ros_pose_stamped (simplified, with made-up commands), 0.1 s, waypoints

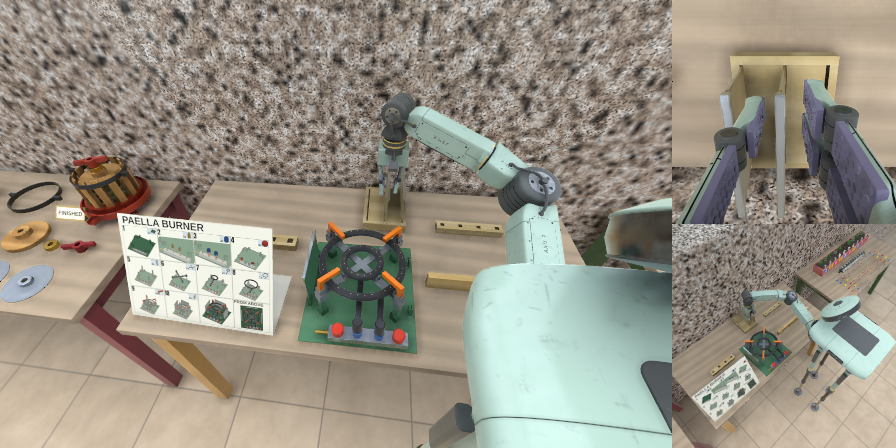R 735 266 191, 0 0 -100, -2 100 0, 28. Base. Camera -10 300 785, 68 13 -72, 15 -99 -3
pose: {position: {x: 0.7350, y: 0.2655, z: 0.1908}, orientation: {x: 0.008, y: -1.000, z: -0.001, w: 0.002}}
gripper: {position: 0.0279}
base: {forward: 0.0000, left: 0.0000, turn_left: 0.000}

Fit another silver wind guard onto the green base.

pose: {position: {x: 0.7379, y: 0.2656, z: 0.1884}, orientation: {x: 0.008, y: -1.000, z: -0.001, w: 0.002}}
base: {forward: -0.0003, left: 0.0004, turn_left: 0.000}
